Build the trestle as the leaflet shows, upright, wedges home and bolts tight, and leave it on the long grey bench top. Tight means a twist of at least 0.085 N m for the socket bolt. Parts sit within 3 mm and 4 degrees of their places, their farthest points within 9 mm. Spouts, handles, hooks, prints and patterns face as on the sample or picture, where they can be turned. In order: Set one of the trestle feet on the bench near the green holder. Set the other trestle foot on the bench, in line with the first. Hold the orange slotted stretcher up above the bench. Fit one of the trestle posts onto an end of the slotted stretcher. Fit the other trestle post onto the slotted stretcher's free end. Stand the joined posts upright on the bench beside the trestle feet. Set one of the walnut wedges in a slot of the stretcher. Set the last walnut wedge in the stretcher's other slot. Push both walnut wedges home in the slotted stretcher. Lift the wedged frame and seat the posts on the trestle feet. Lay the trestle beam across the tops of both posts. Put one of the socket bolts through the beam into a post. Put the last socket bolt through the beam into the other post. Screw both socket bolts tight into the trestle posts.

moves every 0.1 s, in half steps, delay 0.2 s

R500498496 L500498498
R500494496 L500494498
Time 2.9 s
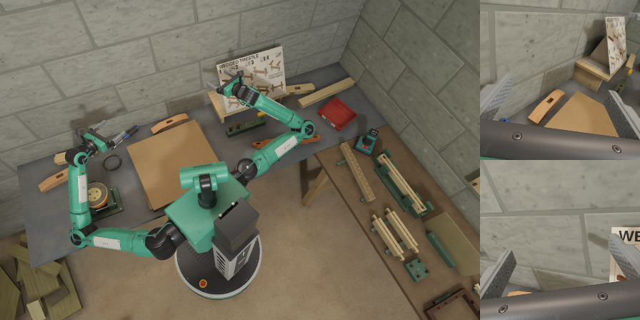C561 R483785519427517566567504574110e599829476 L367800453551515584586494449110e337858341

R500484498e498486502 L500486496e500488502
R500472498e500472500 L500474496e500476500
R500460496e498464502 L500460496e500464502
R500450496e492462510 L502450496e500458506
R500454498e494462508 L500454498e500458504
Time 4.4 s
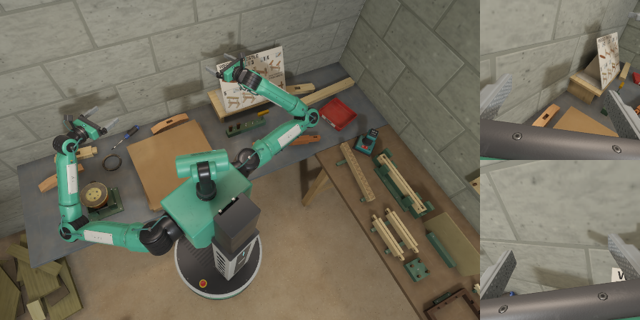C561 R483758520427517566567504574110e598805477 L367774453551515584586494449110e337833341

R500456496e498458502 L502458498e502460502
R500454496e500454500 L502454496e500458500
R502456496e498458502 L500456496e500460500
R502466496e502462498 L498466496e502466498
R500474496e504468494 L500478496e502476496
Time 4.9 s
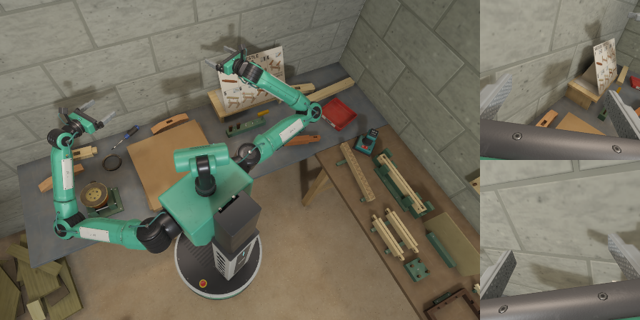C561 R483746519427518566567504574110e598792477 L367762453551515584586494449110e337820341

L500490496
hold
hold
hold
hold
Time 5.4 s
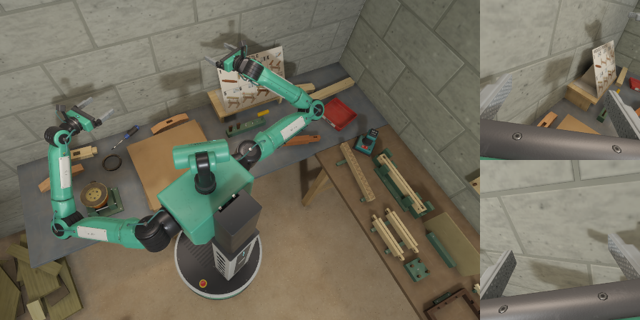C561 R483744519427517566567504574110e599788476 L367759453551515584586494449110e337817341

R500496496
R496502498500498498500
R484514500496496496500
R468530499492494492500
R452546499488490486500
R440562498485486482500
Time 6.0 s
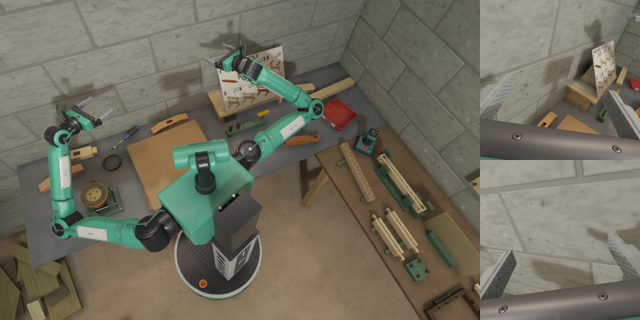C561 R480747520426521563565504575110e597787478 L367759453551515584586494449110e337817341

R432578494481482479500
R426592488479480477500
R423604482475478475500
R423614476473476475500e440514550 Le502500502
R429618468471474475500e438526548
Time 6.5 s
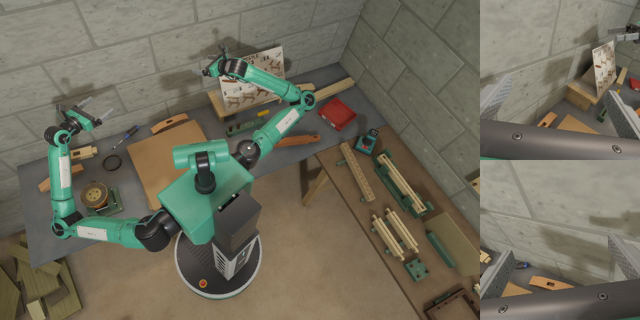C561 R462769518423546545553507584110e587786488 L367759453551515584586494449110e337817341

R431630458469472475500e437538546
R439624452469474479500e437546540
R453606453471478483500e447544530
R463592451474480485500e451546525
R471578455478482487500e459540519
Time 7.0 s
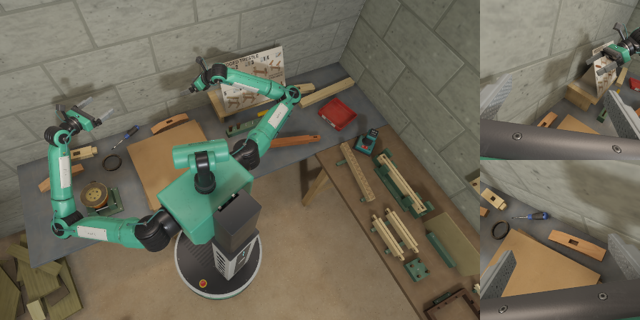C561 R445801508428569512536523590110e572795498 L367759453551515584586493449110e337817341

R479562461480486491500e466536513
R487544472486490494500
R493524482492494496500
R496508490
hold
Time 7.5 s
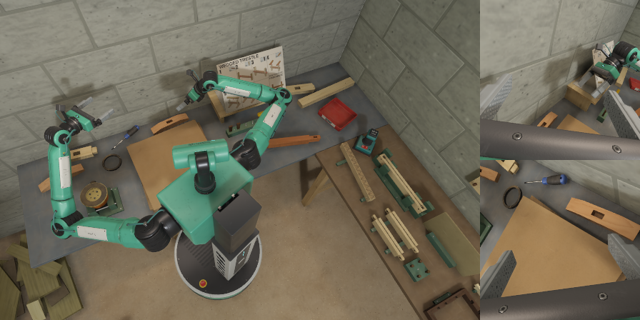C561 R440816500434574493528533590110e566802501 L367759453551515584586493449110e337817341

hold
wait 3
R502496496
R502494496
hold
hold
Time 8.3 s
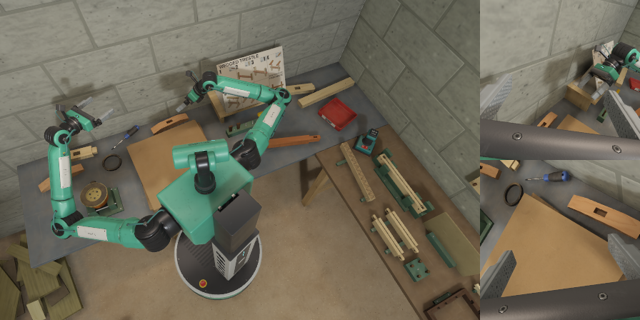C561 R440816499434575492528534590110e565802501 L367759453551515584586494449110e337817341

hold
R498506496498504498500
R496516494496510494500
R494532488488522486500
R493546480483534475497
R493554470479546469500
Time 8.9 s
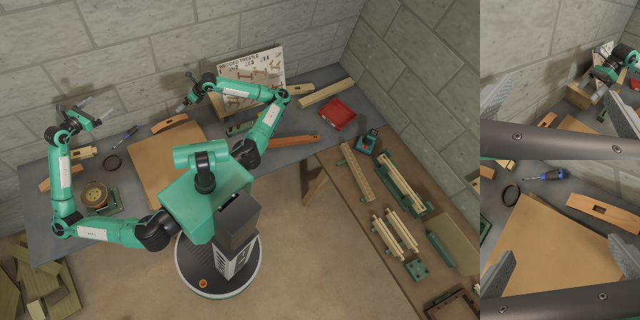C561 R440820498437578494537536586110e563804502 L367759453551515584586494449110e337817341

R495554466479554467492
R491554472481558467500
R483554483483560467492
R472552499487562468500
R466546513491564468491
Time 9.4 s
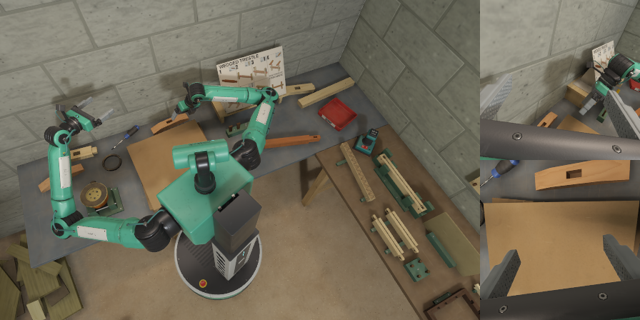C561 R437835492461592504581532550091e545809507 L367759453551515584586494449110e337817341

R463544523495564470500
R463540527499566472492
R463538529503566474500e404500501
R465538531507566476494e412470503
R465538535511566476500e418444505
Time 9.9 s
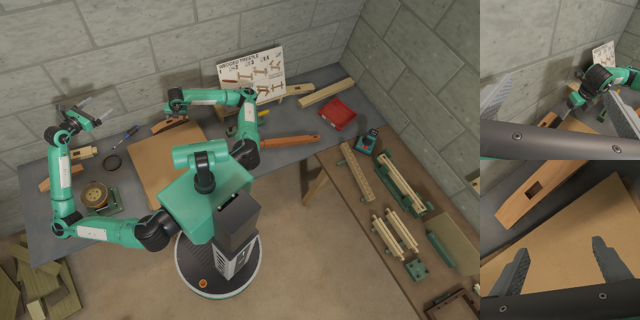C561 R428846497490599513600510499074e524813509 L367759453551515584586493449110e337817341

R467536535515566478500e414438501
R469536535519564479500e408444493 L502498498
R471538535523564479500e406454485
R475544535525562481500e407482477
R481550529526556485500e419510473
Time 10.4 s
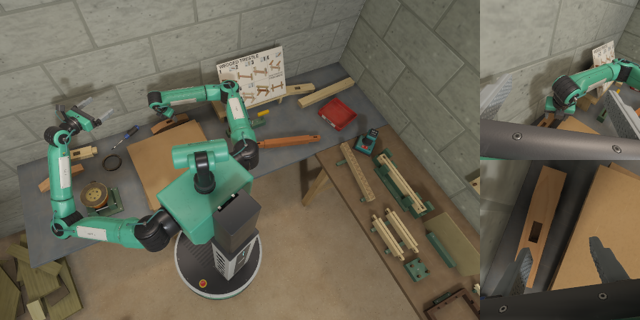C561 R418858507525594522578494438068e496798509 L367759453551515584586493449110e337817341

R489556522522542489500
R496554516514528492500
R502540508508514496500
R502522502
R502508500
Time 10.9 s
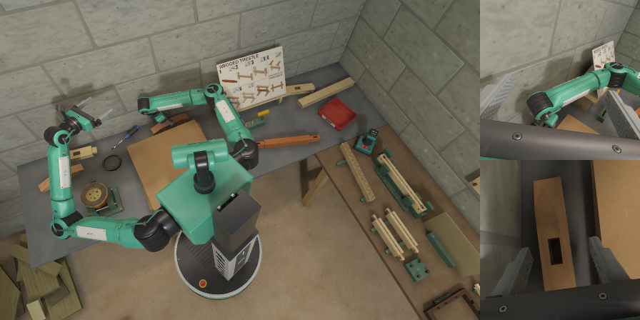C561 R415871513543586526552499415068e483803503 L367759453551515584586493449110e337816341

hold
hold
R504504498
R504508500
R504510500
R504510500
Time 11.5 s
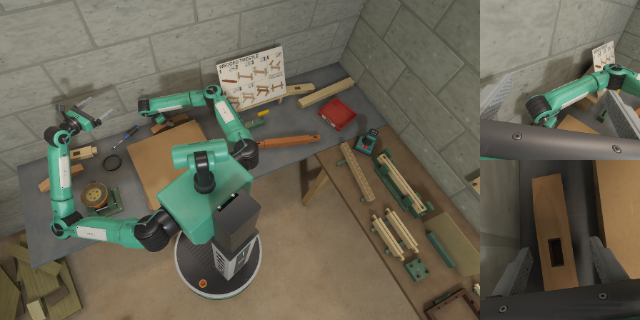C561 R415873513543586526553500415068e483804503 L367759452551515584586494449110e337816341

R504518500
R506528502
R506536502
R506538500
R504526500
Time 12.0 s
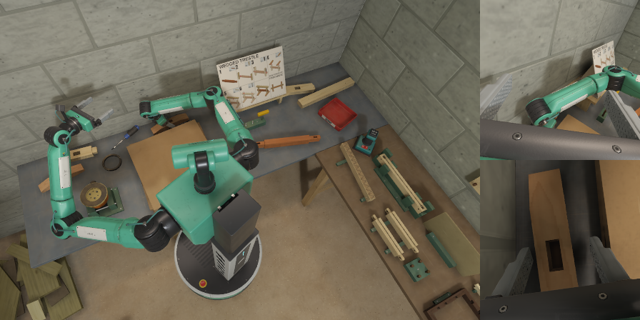C561 R416879514543586526553500415068e483807503 L367759452551515584586493449110e337816341

R502512500
R502504500
hold
hold
R502498498498500500460
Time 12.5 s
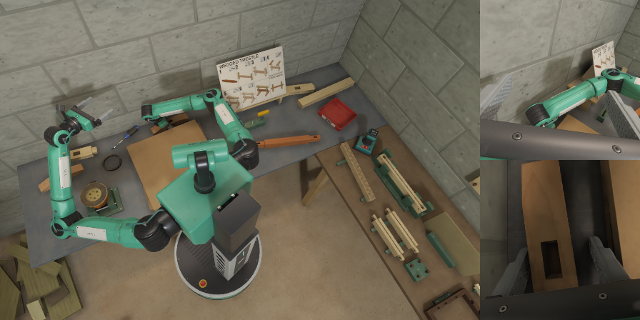C561 R417884514543586526553500415068e483809502 L367759452551515584586493449110e337816341

R502498498498500500460
R502498498500500500460
R502498498500500500460
R502498500500500500490
R502498500500500500490
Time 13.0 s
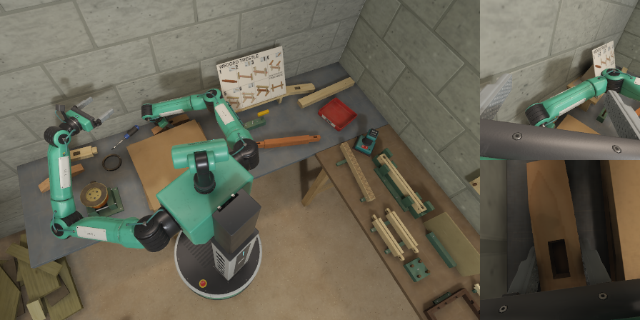C561 R417884514543587526553499415044e483809502 L367759452551515584586493449110e337816341

R502498500500500500490
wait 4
R502492498
R502482498
R502460498
R504438496
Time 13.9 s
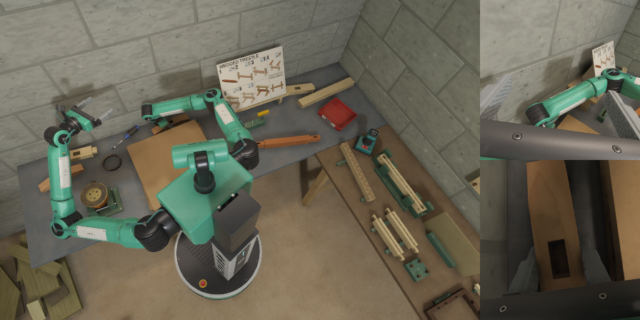C561 R417883514543587526553499415044e483809502 L367759453551515584586493449110e337816341

R508416492500498500500
R514404486500494500500e510432514
R521406479500482500500e517404517
R527418475500468500500e526412515 Le500500502
R531436471500456500500e538444513
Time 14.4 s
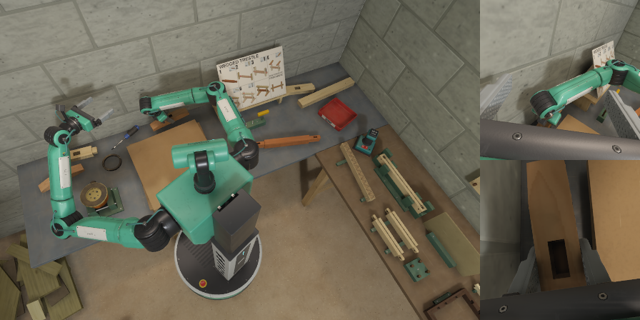C561 R419862511541587529558499419044e487794506 L367759452551515584586494449110e337817341

R531452469500448500500e546462513
R535472465500446498500e544476511
R533482465500452498500e540484509
R525490473500466500500e532492507
R514494484500482500500e514496502
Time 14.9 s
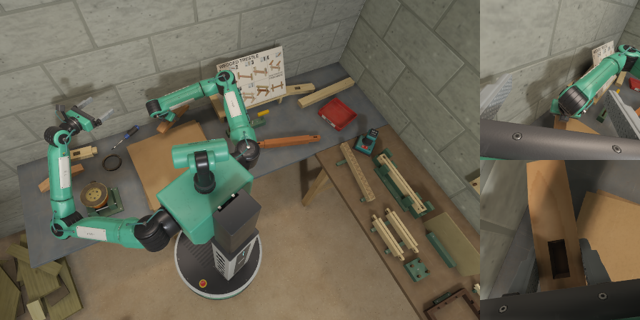C561 R427851503525587543587499451044e499783510 L367759452551515584586494449110e337816340

R506496492498492500500e504494500
hold
hold
hold
hold
